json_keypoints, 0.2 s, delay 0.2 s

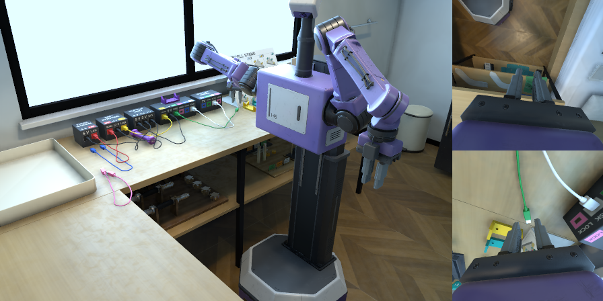R -197 -654 67, -17 -12 -98, 60 -80 0, 30. L 330 486 276, 0 0 -100, 0 100 0, 24. Base. Camera 1181 923 801, -57 -69 -45, -77 64 0
{"right": {"points": [-177.3, -638.7, 184.9, -212.2, -633.9, 67.5, -182.2, -673.5, 67.5]}, "left": {"points": [330.4, 486.4, 396.3, 330.0, 507.9, 276.3, 329.9, 464.2, 276.4]}, "base": [0.0, 0.0, 0.000]}

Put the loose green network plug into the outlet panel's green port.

{"right": {"points": [-176.2, -638.7, 155.4, -211.1, -633.7, 38.1, -181.2, -673.5, 38.0]}, "left": {"points": [330.3, 486.5, 396.4, 329.9, 508.0, 276.3, 329.8, 464.3, 276.4]}}
